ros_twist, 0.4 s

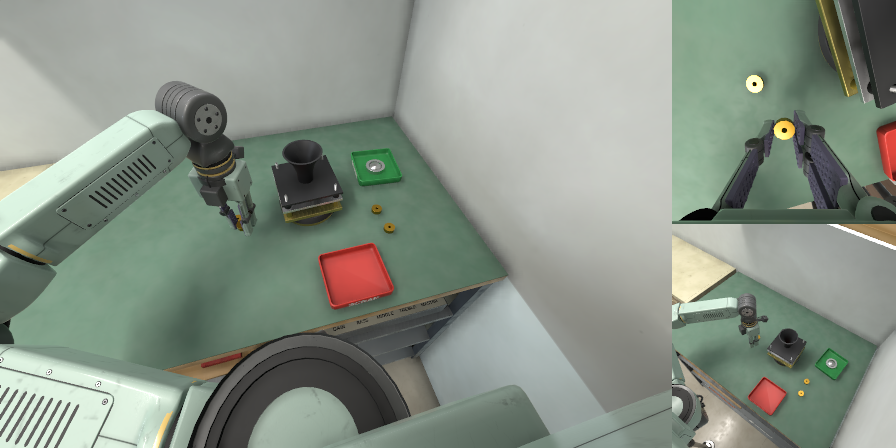R 625 79 71, 0 0 -100, -40 -92 1, 24. Base. Head -15 52. Camera 229 -20 519, 60 -16 -79, -26 -96 0

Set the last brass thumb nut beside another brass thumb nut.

twist: {linear: {x: 0.000, y: 0.007, z: -0.102}, angular: {x: -0.01, y: 0.01, z: -0.69}}
gripper: {position: 0.015}
cmd_vel: {linear: {x: 0.000, y: 0.000}, angular: {z: 0.000}}
head: {pan: 0.00, tilt: 0.00}
